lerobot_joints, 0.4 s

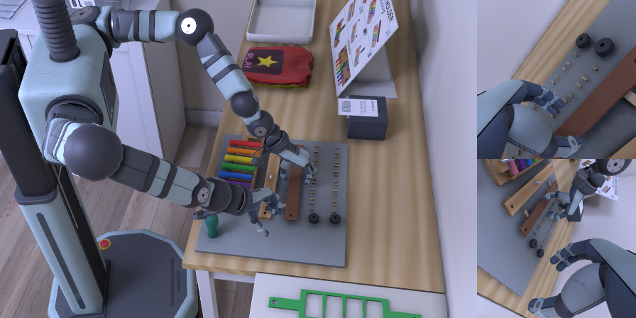R joints 156 46 -10 125 -7 7 -112, 483 -310 937, 46 -27 -85, 50 87 0, 51, tips 13 8 105, 20 71 105, 5 71 105, -8 34 56. L joints 104 -16 41 68 36 6 -11, 580 -87 825, 0 0 -100, -97 23 0, 42, tips 13 -12 105, 20 -66 105, 5 -66 105, -8 -34 55. Torso joints 711. Base. Camera 379 -1062 1908, 4 70 -71, 100 -9 -4
{"right_j1.pos": 155.8, "right_j2.pos": 46.5, "right_j3.pos": -9.7, "right_j4.pos": 125.0, "right_j5.pos": -6.5, "right_j6.pos": 7.5, "right_j7.pos": -111.7, "right_grip.pos": 64, "right_thumb_x.pos": 12.7, "right_thumb_y.pos": 7.6, "right_thumb_z.pos": 104.8, "right_index_x.pos": 20.1, "right_index_y.pos": 71.4, "right_index_z.pos": 105.5, "right_middle_x.pos": 5.2, "right_middle_y.pos": 71.4, "right_middle_z.pos": 105.4, "right_ring_x.pos": -8.5, "right_ring_y.pos": 34.0, "right_ring_z.pos": 55.7, "left_j1.pos": 103.8, "left_j2.pos": -15.9, "left_j3.pos": 41.4, "left_j4.pos": 67.9, "left_j5.pos": 35.9, "left_j6.pos": 6.3, "left_j7.pos": -10.8, "left_grip.pos": 52, "left_thumb_x.pos": 12.6, "left_thumb_y.pos": -12.0, "left_thumb_z.pos": 104.6, "left_index_x.pos": 19.8, "left_index_y.pos": -66.1, "left_index_z.pos": 105.5, "left_middle_x.pos": 5.4, "left_middle_y.pos": -66.3, "left_middle_z.pos": 105.3, "left_ring_x.pos": -8.3, "left_ring_y.pos": -33.9, "left_ring_z.pos": 55.4, "t1.pos": 711.5, "forward.pos": 0.0, "left.pos": 0.0, "turn_left.pos": 0.0}

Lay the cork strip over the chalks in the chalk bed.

{"right_j1.pos": 155.7, "right_j2.pos": 46.4, "right_j3.pos": -9.7, "right_j4.pos": 124.9, "right_j5.pos": -6.5, "right_j6.pos": 7.4, "right_j7.pos": -111.6, "right_grip.pos": 64, "right_thumb_x.pos": 12.9, "right_thumb_y.pos": 8.1, "right_thumb_z.pos": 105.0, "right_index_x.pos": 19.4, "right_index_y.pos": 71.9, "right_index_z.pos": 105.4, "right_middle_x.pos": 5.2, "right_middle_y.pos": 71.4, "right_middle_z.pos": 105.5, "right_ring_x.pos": -8.4, "right_ring_y.pos": 34.0, "right_ring_z.pos": 55.0, "left_j1.pos": 103.1, "left_j2.pos": -15.8, "left_j3.pos": 42.1, "left_j4.pos": 67.7, "left_j5.pos": 36.5, "left_j6.pos": 7.2, "left_j7.pos": -11.5, "left_grip.pos": 52, "left_thumb_x.pos": 12.6, "left_thumb_y.pos": -11.8, "left_thumb_z.pos": 104.6, "left_index_x.pos": 19.8, "left_index_y.pos": -66.3, "left_index_z.pos": 105.5, "left_middle_x.pos": 5.4, "left_middle_y.pos": -66.5, "left_middle_z.pos": 105.4, "left_ring_x.pos": -8.3, "left_ring_y.pos": -33.9, "left_ring_z.pos": 55.3, "t1.pos": 711.4, "forward.pos": 0.0, "left.pos": 0.0, "turn_left.pos": 0.0}
